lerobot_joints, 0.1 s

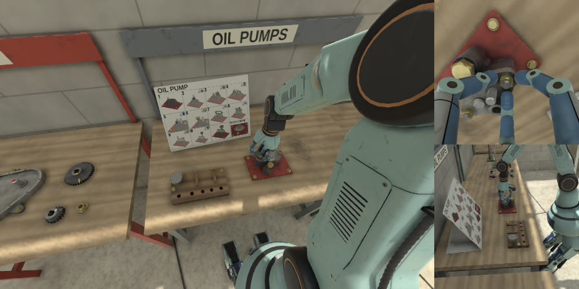R joints 13 9 123 3 38 -26, 358 -84 80, 0 0 -100, 98 19 0, 27, tips 0 -22 147, 18 10 147, -18 11 147. Torso joints 243. Base. Camera 47 191 633, 59 -15 -79, -25 -97 0
{"j1.pos": 12.7, "j2.pos": 9.4, "j3.pos": 123.0, "j4.pos": 3.3, "j5.pos": 38.5, "j6.pos": -26.0, "grip.pos": 19, "thumb_x.pos": 0.0, "thumb_y.pos": -21.9, "thumb_z.pos": 146.8, "index_x.pos": 18.2, "index_y.pos": 10.3, "index_z.pos": 146.6, "middle_x.pos": -17.7, "middle_y.pos": 11.2, "middle_z.pos": 146.6, "t1.pos": 242.7, "forward.pos": 0.0, "left.pos": 0.0, "turn_left.pos": 0.0}

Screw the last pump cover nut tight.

{"j1.pos": 12.7, "j2.pos": 9.4, "j3.pos": 123.0, "j4.pos": 3.2, "j5.pos": 38.5, "j6.pos": -26.1, "grip.pos": 20, "thumb_x.pos": 0.0, "thumb_y.pos": -22.4, "thumb_z.pos": 146.9, "index_x.pos": 18.9, "index_y.pos": 10.9, "index_z.pos": 146.7, "middle_x.pos": -18.6, "middle_y.pos": 11.3, "middle_z.pos": 146.6, "t1.pos": 242.7, "forward.pos": 0.0, "left.pos": 0.0, "turn_left.pos": 0.0}
